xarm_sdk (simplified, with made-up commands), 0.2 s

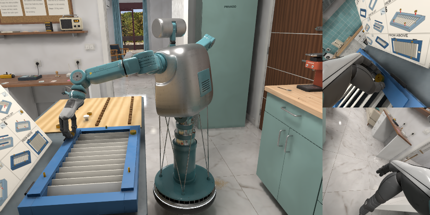R 261 -395 795, -8 0 -100, 100 0 -8, 96, tips 15 -12 123, 21 106 124, 4 106 125. L 106 802 949, 0 0 -100, 39 -92 0, 21, tips 15 -26 124, 21 -64 126, 4 -61 125. Base. Camera -653 1304 1340, 51 -79 -33, -84 -54 -2
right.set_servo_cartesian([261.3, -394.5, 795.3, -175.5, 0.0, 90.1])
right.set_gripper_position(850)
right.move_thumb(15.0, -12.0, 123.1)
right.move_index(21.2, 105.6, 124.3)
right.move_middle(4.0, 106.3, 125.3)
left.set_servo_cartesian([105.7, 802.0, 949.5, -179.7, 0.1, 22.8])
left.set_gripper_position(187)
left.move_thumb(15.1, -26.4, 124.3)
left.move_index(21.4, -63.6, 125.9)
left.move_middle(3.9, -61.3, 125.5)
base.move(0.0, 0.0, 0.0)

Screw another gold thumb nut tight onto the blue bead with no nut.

right.set_servo_cartesian([261.4, -394.5, 795.3, -175.5, 0.0, 90.1])
left.set_servo_cartesian([106.1, 801.6, 949.5, -180.3, 0.1, -1.9])
left.set_gripper_position(26)
left.move_thumb(16.1, -42.9, 120.5)
left.move_index(20.4, -52.0, 122.5)
left.move_middle(3.9, -57.7, 123.5)
base.move(-0.3, -0.1, 0.0)
